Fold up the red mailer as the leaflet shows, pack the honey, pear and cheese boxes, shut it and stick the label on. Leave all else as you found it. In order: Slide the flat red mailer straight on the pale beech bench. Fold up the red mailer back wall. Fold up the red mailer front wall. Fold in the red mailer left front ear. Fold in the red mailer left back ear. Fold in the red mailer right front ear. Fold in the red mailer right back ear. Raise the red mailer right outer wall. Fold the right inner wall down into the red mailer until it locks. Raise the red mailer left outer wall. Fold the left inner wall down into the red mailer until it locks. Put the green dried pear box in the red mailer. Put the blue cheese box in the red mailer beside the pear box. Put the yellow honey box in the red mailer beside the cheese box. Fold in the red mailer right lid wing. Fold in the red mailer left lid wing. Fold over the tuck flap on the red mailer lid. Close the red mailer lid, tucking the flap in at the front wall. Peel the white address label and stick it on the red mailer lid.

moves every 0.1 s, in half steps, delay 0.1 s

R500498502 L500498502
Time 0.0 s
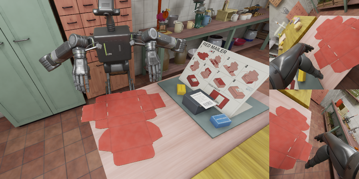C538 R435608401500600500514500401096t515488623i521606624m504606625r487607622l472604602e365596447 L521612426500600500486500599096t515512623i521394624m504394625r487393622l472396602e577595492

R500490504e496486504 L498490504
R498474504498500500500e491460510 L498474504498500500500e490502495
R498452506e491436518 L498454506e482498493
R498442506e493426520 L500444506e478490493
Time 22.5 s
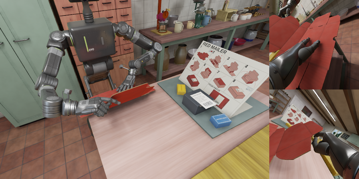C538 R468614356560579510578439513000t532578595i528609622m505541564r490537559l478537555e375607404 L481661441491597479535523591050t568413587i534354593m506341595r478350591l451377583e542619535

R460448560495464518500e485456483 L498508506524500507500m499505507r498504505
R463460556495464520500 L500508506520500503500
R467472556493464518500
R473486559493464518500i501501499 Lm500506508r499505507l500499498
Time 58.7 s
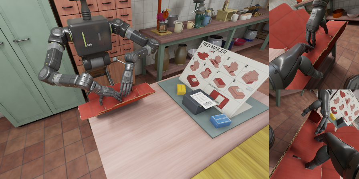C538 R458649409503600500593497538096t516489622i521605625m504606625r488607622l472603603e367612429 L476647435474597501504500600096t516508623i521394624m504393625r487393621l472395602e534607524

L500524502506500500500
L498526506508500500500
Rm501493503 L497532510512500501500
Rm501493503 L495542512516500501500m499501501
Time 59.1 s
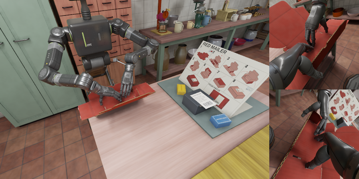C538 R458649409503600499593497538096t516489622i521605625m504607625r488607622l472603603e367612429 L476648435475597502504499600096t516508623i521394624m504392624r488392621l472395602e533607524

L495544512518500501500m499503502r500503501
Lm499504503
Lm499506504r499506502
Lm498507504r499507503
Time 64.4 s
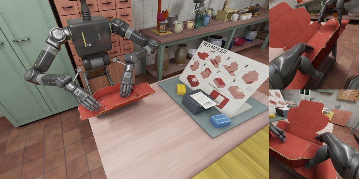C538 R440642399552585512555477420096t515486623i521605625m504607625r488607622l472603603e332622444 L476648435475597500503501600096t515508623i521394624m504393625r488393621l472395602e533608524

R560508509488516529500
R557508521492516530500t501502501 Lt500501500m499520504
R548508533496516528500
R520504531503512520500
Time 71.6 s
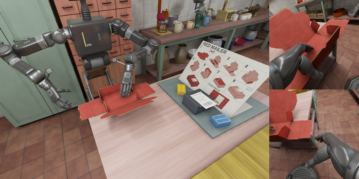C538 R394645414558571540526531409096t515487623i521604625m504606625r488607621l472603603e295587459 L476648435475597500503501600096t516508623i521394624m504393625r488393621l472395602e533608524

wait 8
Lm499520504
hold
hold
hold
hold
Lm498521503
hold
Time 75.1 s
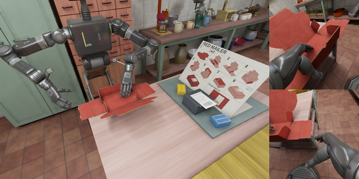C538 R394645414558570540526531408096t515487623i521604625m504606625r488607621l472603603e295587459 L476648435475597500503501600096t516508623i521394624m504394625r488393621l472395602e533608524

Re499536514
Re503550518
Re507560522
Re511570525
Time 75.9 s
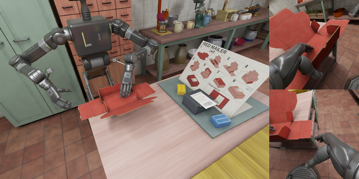C538 R394645414558570540526530408096t515487623i521604625m504606625r488607621l472603603e299609467 L476648435475597500503501600096t516508623i521394624m504394625r488393621l472395602e533608524

Re543578525
Re531550514
hold
hold
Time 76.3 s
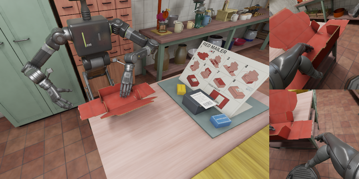C538 R394645414559570540526531409096t515487623i521604625m504606625r488607621l472603603e306623472 L476648435475597500503501600096t516508623i521394624m504393625r488393621l472395602e533608524

R502502498
hold
hold
R506514496508508496500 L497544514520502501500
R510528495517518491500 L497546514516502499500
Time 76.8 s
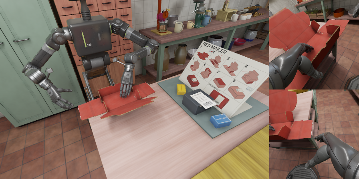C538 R394645414559570540526531408096t515487623i521604625m504606625r488607621l472603603e306623472 L476648435475597500503501600096t516508623i521394624m504393625r488393621l472395602e533608524

R512540497523522487500 Lm499521503
R518538499521520487500 L497544514
R548528503513514491500
R578510507
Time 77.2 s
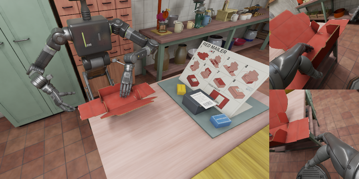C538 R397652414570559540517542411096t515487623i521604625m504606625r488607621l472603603e309628475 L476649435477597498503503600096t516508623i521394624m504394625r488393621l472395602e533609525

R568478506498496498500
R538454502492490498500 Lm500520503
R514446497488484497500
R510448495484480495500
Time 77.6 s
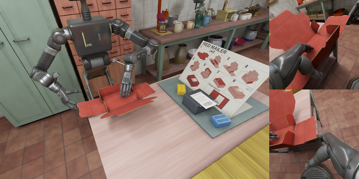C538 R408647415570559541520539410096t515488623i521605625m504606625r488607621l472603603e315632471 L476649435477597498503503600096t516508623i521394624m504394625r488393621l472395602e533609525

R511460491482476495500i501502499
R513470491482474493500
R517478489482474491500i501503499
R521484487480474491500
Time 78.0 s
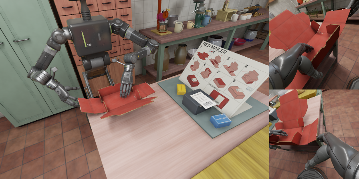C538 R410639414565561545537527411096t515487623i521603625m504606625r488607621l472603603e315629466 L476649435477597498503503600096t516508623i521394624m504394625r488393621l472395602e533609525

R525490483480476493500i501505498
R529496480482480493500i501503499
R542502464482488491500 Lm499520504
R555508449483498489500
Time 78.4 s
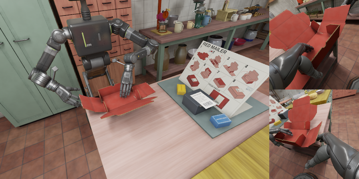C538 R414638411561564547551513415096t515487623i521606624m504606625r488607621l472603603e319630462 L476649435477597498503503600096t516508623i521394624m504394625r488393621l472395602e533609525

R570510432481504489500i501502499
R577512424482506491500
R579512418490506495500
R575512416500506500500
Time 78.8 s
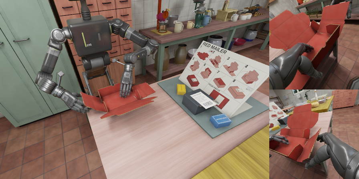C538 R428640397567564538550499414096t515488623i521604625m504606625r488607621l472603603e332634456 L476649435477597498503503600096t516508623i521394624m504393625r488393621l472395602e533609525

R573512412506508502500i501505498
R573512416510510505500
R566508434510508507500i500503499
R555506455510508507500t501501500i500502499
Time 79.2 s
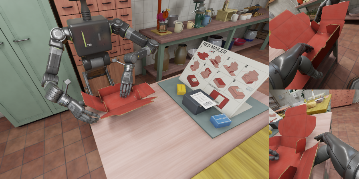C538 R443642381567564538546504411096t513487623i522605625m504606625r488607621l472603603e350632445 L476649435477597497503503600096t516508623i521394624m504394625r488393621l472395602e533609525

R533504476t503501501 Lm499520503
Rt504502501
Ri500502499
Rt505504502
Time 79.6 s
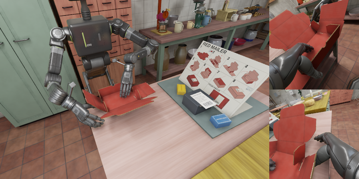C538 R448642377567564538544507411096t513486622i521602625m504606625r488607621l472603603e359628440 L476649435477597497503503600096t516508623i521394624m504394625r488393621l472395602e533609525

R502500498
R506500498502498502500t505504502
R522500503506486502500
R536498508508476502500 Lm499519503
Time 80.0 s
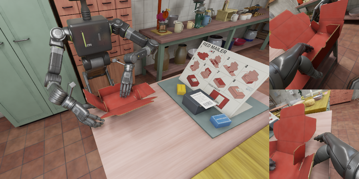C538 R448642377566564540545508411096t514487623i521601626m504606625r488607621l472603603e359628440 L476649435477597497503503600096t516508623i521394624m504394625r488393621l472395602e533609525

R541496512508470500500t505503501
R537496518508470502500t504503501
R529496522508472502500i501505498
R525494525506474500500i502506498
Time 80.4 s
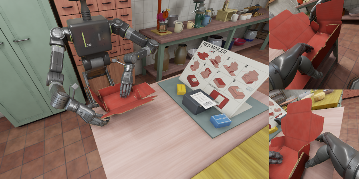C538 R454642380556562555561514422096t516490624i519601626m504606625r488607621l472603603e367623436 L476649434477597497503503600096t516508623i521394624m503394625r488393621l472395602e533609525

R514496529504484500500t502499500i503507498 Lm501518504
R506496532i503508498
R500496536t502498500i504507498 Lm502518504
R496496538500498502500t502498499i504505498
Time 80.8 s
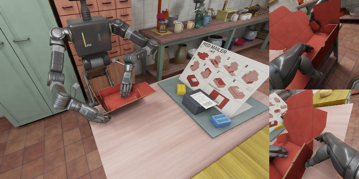C538 R454642384552560561567516428096t516490624i519606624m504606625r488607621l472603603e369622435 L476649434478597497503503600096t516508623i521394624m502393625r488393621l472395602e533609525

R494498538t502497499i504503499 Lm502519504
R490500537500500502500i504501500
R488498535
R484500533i502498501 Lm501520504
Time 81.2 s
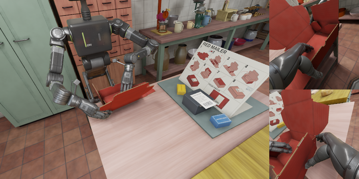C538 R452641391551561561567516427096t515488623i523611622m504606625r488607621l472603603e364626438 L476649435477597497502503600096t516508623i521394624m504393625r488393621l472395602e533609525

R484502531500502500500t502499500i500496502
R486502529t503498500i499495502
R489500523502502502500t502499500i498495502
R493502520502504502500i498495502
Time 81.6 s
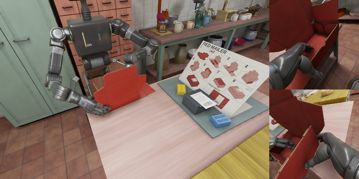C538 R449641397552561560566516426096t516488623i524609623m504607625r488607621l472603603e358630442 L476649435477597497502503600096t516508623i521394624m504392625r488393621l472395602e533609525

R501502520502514502500 Lm501521503
R505502520502524502500i499492503
R501502520500530502500i498491503m499498500
R497500516496532500500
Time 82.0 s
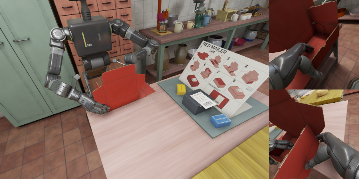C538 R449641399558561554557517420096t513486622i522609623m504607625r488607621l472603603e355632444 L476649434477597497503503600096t516508623i521394624m505394625r488393621l472395602e533609525

R495500512494532500500i498493502m500499500 Lm499519504
R493502510492534500500t507502501
R490502507490536499500t509502501 Lm500518504
R488500505490534499500t511503502i500498501
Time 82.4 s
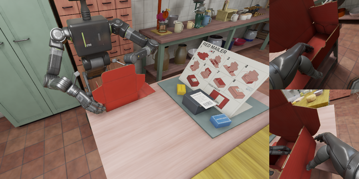C538 R446640398567563538539514409096t509486622i520602625m504606625r488607621l472603603e350635449 L476649434477597497503503600096t515508623i521394624m504395625r488393621l472395602e533609525

R494500504t512503502i501503499 Lm500518504
R504502502498512498500t513503502i501504499 Lt500503500m500518504
Rt514503502i501503499 Lt500504500
hold
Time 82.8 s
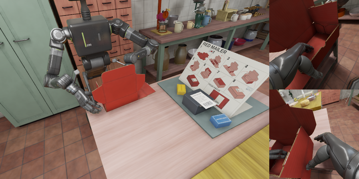C538 R444639398572564528529510405096t510486622i521603625m504606625r488607621l472603603e347638453 L476649435477597497503503600096t515510623i521394624m504394625r488393621l472395602e533609525

R510502505500504500500t515504502i500502499
Rt516505502
Rt516505502
Rt517505502 Lm501518504
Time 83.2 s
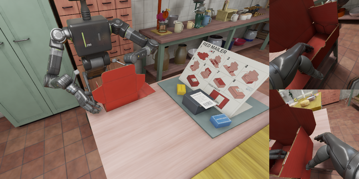C538 R444640398571564528529510405096t512486622i521602625m504606625r488607621l472603603e347638454 L476649435477597497503503600096t515512623i521394624m504394625r488393621l472395602e533609525

Rt515506502i500502499m500499500r500499500l500499501
R512498507494508504500t506508503i500496500m500493500r500493500l500495503
R509492513483512509500t504513502i500491500m500488500r500488500l500491505
R509490519475514513500t504513502m500488500r500488500 Lm500517504
R509492521473514512500i500496498m500488500r500488500l501490504
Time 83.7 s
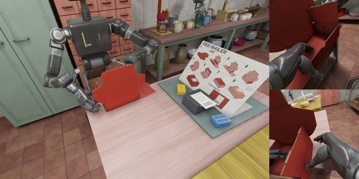C538 R444638398570567523527505404095t510488623i521596627m504599625r488600621l472599605e346638454 L476649435477597497503503600096t515512623i521394624m504394625r488393621l472395602e533609525

R511492519471512508500t507513502i500494499m500488500r500488500
R511494517470510506500t509514501i500491499m500495500r500495500l500495501
R511496517468508504500t510513501i500495500m500495500r500495500l500496500
R509494517466508502500t510504501i501500500m500499500l500498500
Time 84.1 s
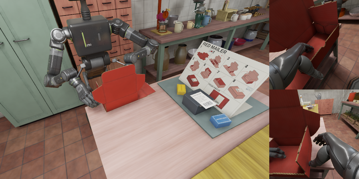C538 R443636401566575506522488403071t505500623i521587625m504585625r488586621l473588610e346640457 L476649435477597497503503600096t515512623i521394624m504393625r488393621l472395602e533609525

R509492515466506502500t510509502i500495500m500495500l499501499
R509494515468506502500t510519500i500488499m500494499l499503498
R509494515468504502500t510527499i499484499m500492499l499503498
R507494514468504502500t510523498i500491499m500495499l499503498
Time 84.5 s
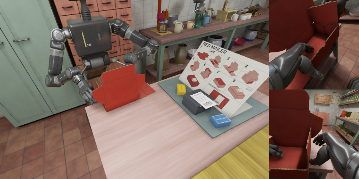C538 R443635403563576486520466408056t505510623i521580625m504581625r488583621l473582611e345643462 L476649435477597497503503600096t515512623i521394624m504393625r488393621l472395602e533609525

R505494512468504502500t510491502i500509501m500504501
R503494512468504504500t509480502
R507494512472494504500t510476502
R511498511480478507500t512478501
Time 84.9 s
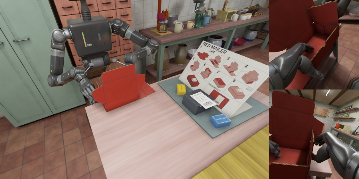C538 R443633405560573467519447417043t510522623i521580626m504581625r488583621l473582611e345646469 L476649435477597497503503600096t515512623i521394624m504393625r488393621l472395602e533609525

R516500509488466507500t514480500
R518502509489462509500t515482500 Lm500518503
R519502511491462510500t516487500
R521502511491462510500t511495500l499506498
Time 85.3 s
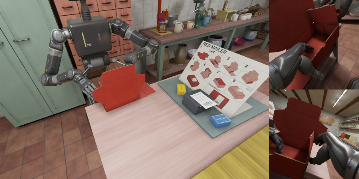C538 R444632406562572469537439430060t510507624i520583626m504582625r488583621l473582611e336640462 L476649435477597497503503600096t515512623i521394624m504394625r488393621l472395602e533609525

R521502513495462514500t506510501i501495500m500498500l499504498
R521502515497464518500t505522499i501490499m500495499l499503498
R521502515499464520500t505530497i501486499m500493499l499502498
R519504511499464522500t507526497m500496499 Lt499500500m501517504
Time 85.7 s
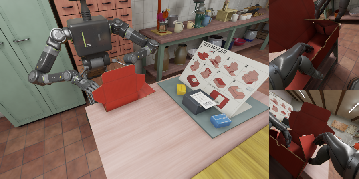C538 R447632407560578481559440446059t509508624i519582625m504580625r488583621l473583611e329626449 L476649435477597497503503600096t515512623i521394624m504394625r488393621l472395602e533609525

R521502509499464522500t508520498i501495500m499500500
R522502507499466520500t508512499i501500500m500503500 Lm501517504
R522502505499470522500t508507500i501504500m500504500e523430451 Lt500499500
R522502503498476526500t508508500i501499500m500496500r500489500l500491501
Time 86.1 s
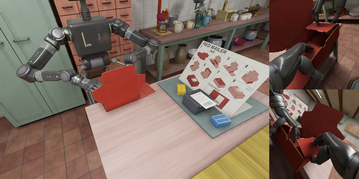C538 R448634409550586492579451463048t507513623i520574625m504578624r488583621l472585609e329609436 L476649435478597498503503600096t515513623i521394624m504394625r488393621l472395602e533609525

R522504503500484532500t508508500i500498500r500487500l500488500 Lt500499500
R522508505500492538500t507508500i500498500
R520512505500498540500t506508500i500501500m500498500 Lt500501500
R518514505500500542500t506508501m500499501
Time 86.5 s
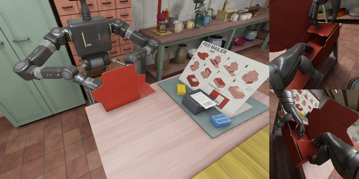C538 R450635410531595496592469474051t509509624i521574625m504575624r488572622l472574609e336600429 L476649435477597497503503600096t515511623i521394624m504394625r488393621l472395602e533609525

R518516505500500542500t506508501
R516518505502504542500i500501500 Lm500517504
R512520503502508542500t507508500
R508524500504512542500m500501500
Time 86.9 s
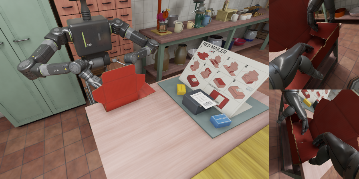C538 R452636410504600493596494474054t508506624i521575625m504575625r488569620l472573609e349596424 L476649435477597497503503600096t515513623i521394624m505393625r488393621l472395602e533609525

R506522500504510532500
R504514500503508516500
Rr499502501 Lm499518504
Rt508509501
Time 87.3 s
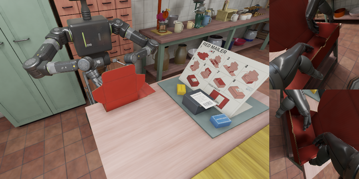C538 R452638409484598494594514469055t507506623i521576625m504575625r488571621l472573609e359593422 L476649435477597497503503600096t515513623i521394624m505393625r488393621l472395602e533609525

hold
R504508502502502502500
hold
hold
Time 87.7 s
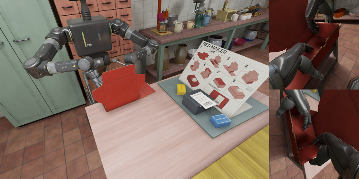C538 R451638409483598494594514469054t507506623i521576625m504575625r488572621l472573609e359593422 L476649435477597497503503600096t515513623i521394624m504393625r488393621l472395602e533609525

hold
Ri500501500
hold
Lt501499500
hold
hold
hold
hold
Lt499501500
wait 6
Lt501499500
hold
hold
hold
Lt499500500
hold
hold
hold
R504510498502494502500
R504514496502486502500t508515500i500496500m500498499
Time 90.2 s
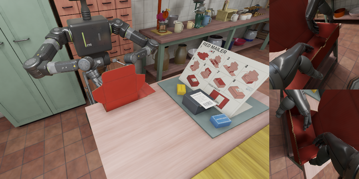C538 R451638409483598494594514469055t507506623i521577625m504575625r488572621l472573609e359593422 L476649435477597497503503600096t515512623i521394624m504393625r488393621l472395602e533609525

R502516496500482502500t508526498i500491499m501495499r500498500
R502518494498480502500t508538494i500486497m501492498r500497499
R504518492500480502500t507539492i500487497r500496499e502498500
R508518492500478502500t507537492i499491498m500494499l500498500 Lm500519504
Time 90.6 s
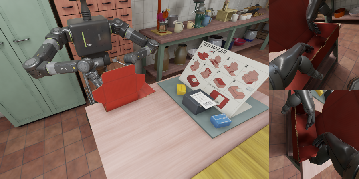C538 R451640408482598490597516482038t510514623i521565623m504569624r488572621l472573609e359593422 L476649435477597497503503600096t515512623i521394624m503393625r488393621l472395602e533609525

R510516493500478502500t507534492i499494499m500496499l500497500
R514516493500478502500
R514516493500478500500i500499500
R516516493498478500500 Lm501519504
